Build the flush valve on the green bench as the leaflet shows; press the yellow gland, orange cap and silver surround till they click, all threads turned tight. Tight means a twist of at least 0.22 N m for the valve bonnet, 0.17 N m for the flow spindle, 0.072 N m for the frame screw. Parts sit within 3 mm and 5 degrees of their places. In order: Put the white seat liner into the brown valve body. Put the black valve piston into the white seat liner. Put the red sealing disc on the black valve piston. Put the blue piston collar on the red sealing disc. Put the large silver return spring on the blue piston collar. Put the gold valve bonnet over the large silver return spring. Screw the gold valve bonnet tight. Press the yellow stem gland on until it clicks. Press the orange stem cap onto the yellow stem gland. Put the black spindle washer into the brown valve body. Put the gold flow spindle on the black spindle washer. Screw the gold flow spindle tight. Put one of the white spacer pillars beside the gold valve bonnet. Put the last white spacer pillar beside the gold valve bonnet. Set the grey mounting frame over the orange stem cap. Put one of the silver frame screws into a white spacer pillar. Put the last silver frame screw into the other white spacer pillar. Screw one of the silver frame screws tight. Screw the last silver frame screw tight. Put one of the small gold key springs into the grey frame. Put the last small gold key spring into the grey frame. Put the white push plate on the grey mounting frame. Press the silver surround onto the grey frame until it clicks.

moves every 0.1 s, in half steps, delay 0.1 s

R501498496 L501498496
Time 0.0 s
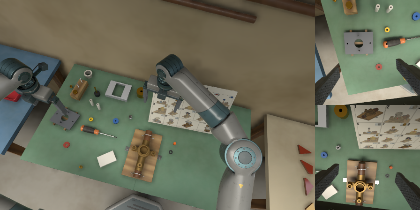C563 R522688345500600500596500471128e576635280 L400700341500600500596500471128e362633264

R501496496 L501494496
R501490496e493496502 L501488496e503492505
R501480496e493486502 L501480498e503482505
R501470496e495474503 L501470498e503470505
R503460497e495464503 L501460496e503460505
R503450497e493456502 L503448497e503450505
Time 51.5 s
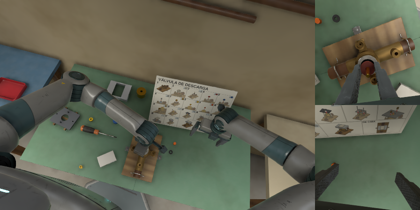C563 R582726319500600500593500464128e618614256 L507736306499600500456500410030e433664348

L498512498500498498500
L498510498500486498500
L498506498500472500500
L498504498500462500500
L498504498500460500500
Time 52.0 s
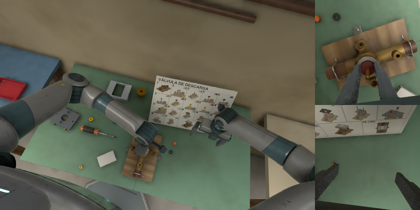C563 R582726319500600500593500464128e618614256 L507738306500600500461500408030e432666347

L498502500500470500500
hold
hold
hold
hold
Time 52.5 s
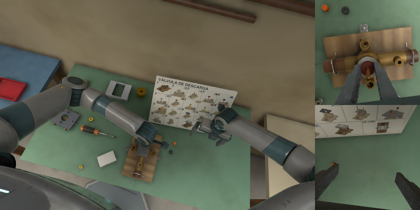C563 R582726319500600500593500464128e618614256 L507739307500600500479499402030e431668345

L498498498500500500512
hold
hold
hold
L498494498
L498476498
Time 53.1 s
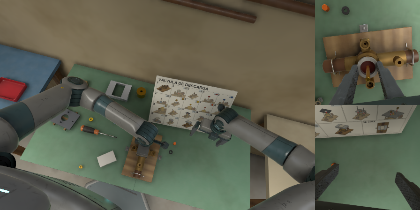C563 R582726319500600500593500464128e618614256 L507739307499600499479499402042e431668345

L498450498e508474517
L498422498
L493408504
L475422524
L451452546
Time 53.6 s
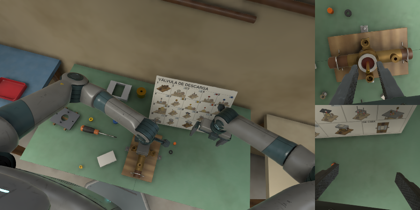C563 R582726319500600500593500464128e618614256 L507729307500600500479500402042e433664348

L431496567500500500500
L418532580500500500511
L413554586
L413564588
L413566588
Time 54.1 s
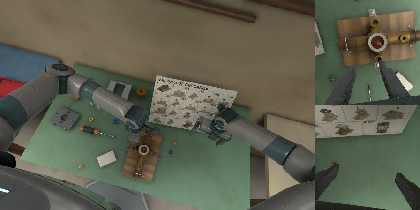C563 R582726319500600500593500464128e618614256 L495728319500600500479499402053e417660354

L413568586
L413568588
L411568588e407490499
L413566588
L414564583
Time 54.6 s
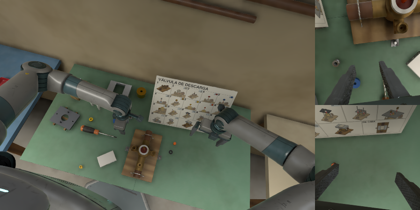C563 R582726319500600500593500464128e618614256 L478742337500600499479499402053e397660355

L428554570
L443542554
L465526535
hold
hold
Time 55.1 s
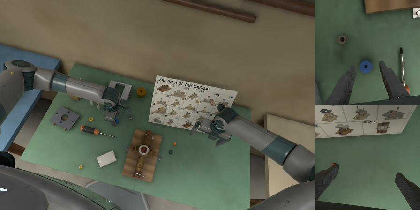C563 R582725319500600500593500464128e618614256 L465752350500600499479499402053e384659354

hold
hold
L498510498
L497522497502500500500
L497530497
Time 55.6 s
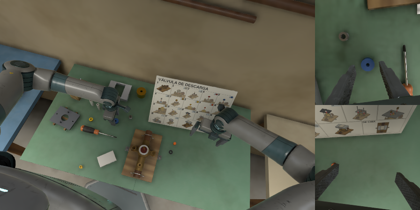C563 R582726319500600500593500464128e618614256 L464753352500600500479499402053e384659353

L498530498
L500520498
L500510498
hold
hold
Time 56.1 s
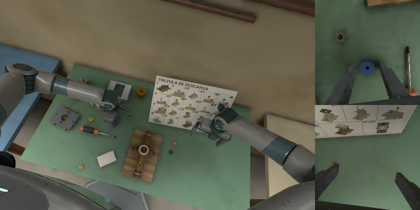C563 R582726319500600500593500464128e618614256 L464758351500600500479500402053e385661352

L498498498500500500460
L498498498500500500460
L498498498500500500464
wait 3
L500474498
L503448495
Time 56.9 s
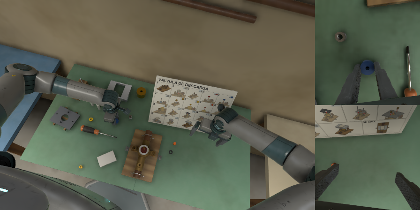C563 R582726319500600500593500464128e618614256 L464758351500600500479500402030e385661352

L516416482
L531398464e520466524
L551400443e545472525
L567412425
L580428410
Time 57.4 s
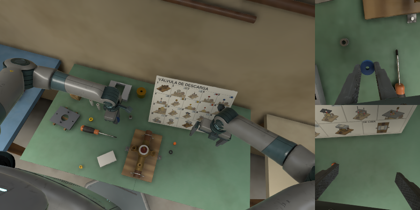C563 R582725319500600500593500464128e618614256 L469743347500600501479501402030e386656355

L587440404
L590446401
L592448399
L592448399
L590450399
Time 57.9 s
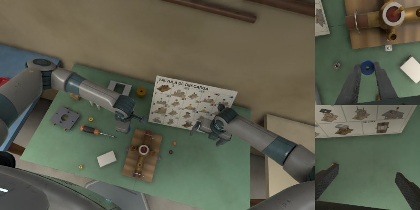C563 R582726319500600500593500464128e618614256 L486731329500600500479500402030e406658356

L588452402
L581456407e618502477
L565474426
L544494449
L522504470
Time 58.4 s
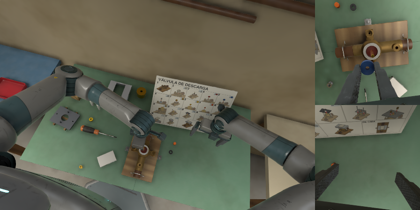C563 R582726319500600500593500464128e618614256 L503722310500600500479500402030e430660352

L509506486
hold
L500500498500500498500
hold
hold
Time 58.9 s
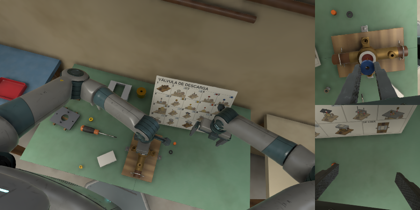C563 R582725319500600500593500464128e618614256 L506723306500600500479500402030e434661350

hold
L496502499
L496504499500502500500
L496506499500514500500
L498504498500526500500
L498502498500538500500
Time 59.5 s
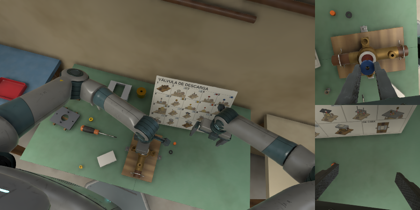C563 R582726319500600500593500464128e618614256 L506724307500600500476500403030e434661350

L500500498500542500500
L500500498500544500500
L498500500500544500500
L498500500500544500500
L496502501500544500500
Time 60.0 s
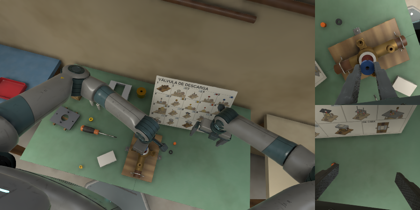C563 R582726319500600500593500464128e618614256 L507725307500600500449500414030e435658352

L496502501500544500500
L496502499500540498500
L498504498500530498500
L498508498
L498512498
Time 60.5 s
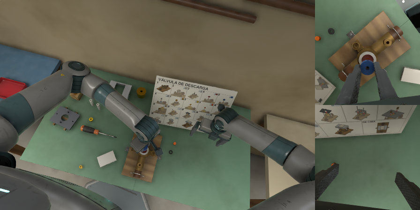C563 R582726319500600500593500464128e618614256 L506726307500600500428500431030e435654353

L498514498
L498514498
L498512498
L498512498
L498512498
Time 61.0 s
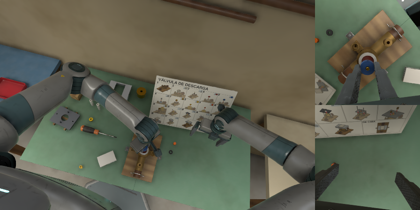C563 R582726319500600500593500464128e618614256 L506728307500600500427500432030e435655353

L498514498
L498514498
L498514498
L498514498
L498512498
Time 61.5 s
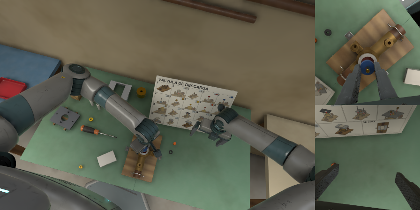C563 R582726319500600500593500464128e618614256 L506731307500600500427500432030e435657352

L498512498
L498512498
L498514498
L498514498
L498514498
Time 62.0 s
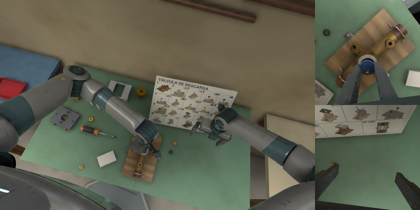C563 R582726319500600500593500464128e618614256 L506734307500600500427500432030e435658351

L498514498
L498512498500502500500
L498510498500514500500
L498506498500528500500
L498504498500538500500
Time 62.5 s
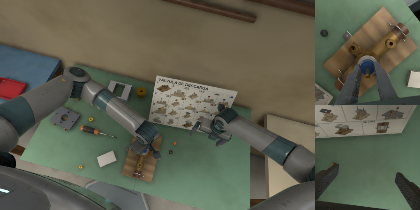C563 R582726319500600500593500464128e618614256 L506737307500600500424500434030e434660351

L498502500500542500500
L498502500500542500500
L498502500500540500500
L498504498500530500500
L496504499
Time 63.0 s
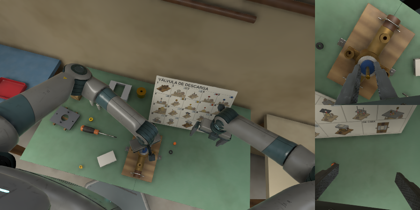C563 R582726319500600500593500464128e618614256 L507738307500600500409500458030e436656352

hold
hold
L498500498
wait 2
L498498498500500498512
hold
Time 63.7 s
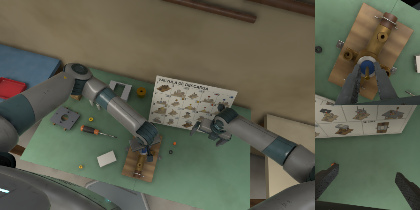C563 R582726319500600500593500464128e618614256 L506739307500600500407500462030e436656352

hold
hold
L498486498
L498462498
L498430500e509456521
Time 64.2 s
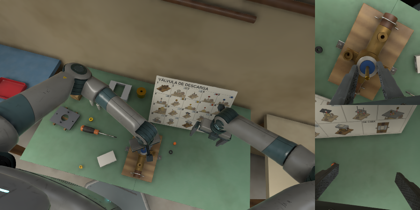C563 R582726319500600500593500464128e618614256 L506739307500600499407500463042e436656352

L498404500
L488410521
L475444553
L460492585500500502500
L452532605
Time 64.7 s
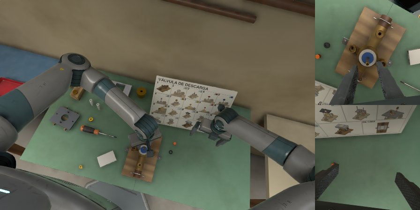C563 R582726319500600500593500464128e618614256 L505724310501600500407501463042e435647357

L448558614
L447570617
L449574616
L449574616
L449574616
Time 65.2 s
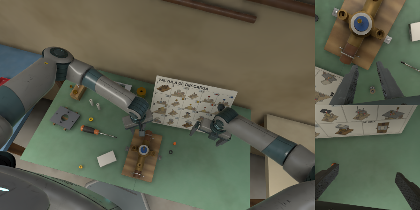C563 R582726319500600500593500464128e618614256 L496734332500600499407499463042e419646361

L449574616
L452568605
L460556587
L471538562
hold
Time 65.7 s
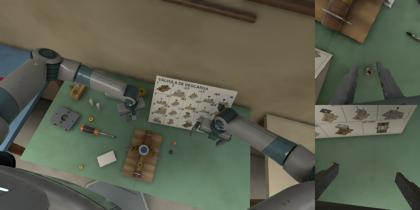C563 R582726319500600500593500464128e618614256 L487749354499600499407499463042e409649361

L491508512
hold
hold
hold
L498516500
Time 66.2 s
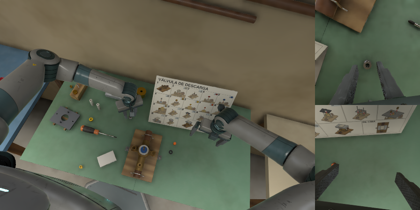C563 R582726319500600500593500464128e618614256 L485751358500600500407500463042e407650361

L498532500
L498542500
L498538498
L498526498
hold
